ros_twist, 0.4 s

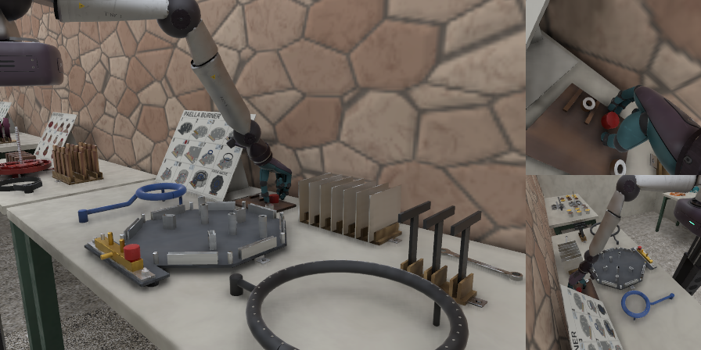R 699 87 845, 0 0 -100, 95 32 0, 43, tips 15 18 124, 24 75 126, 6 76 125, -10 40 66, -21 39 59. Base. Camera 157 -1024 1189, 41 89 -22, 91 -42 -2

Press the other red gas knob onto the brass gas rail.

twist: {linear: {x: 0.000, y: 0.000, z: 0.000}, angular: {x: 0.00, y: 0.00, z: 0.00}}
gripper: {position: 0.028}
thumb: {thumb_x: 0.000, thumb_y: 0.016, thumb_z: 0.000}
index: {index_x: 0.000, index_y: -0.019, index_z: 0.000}
middle: {middle_x: 0.000, middle_y: -0.017, middle_z: 0.000}
ring: {ring_x: 0.000, ring_y: 0.000, ring_z: 0.000}
little: {little_x: 0.000, little_y: 0.000, little_z: 0.000}
cmd_vel: {linear: {x: 0.000, y: 0.000}, angular: {z: 0.000}}
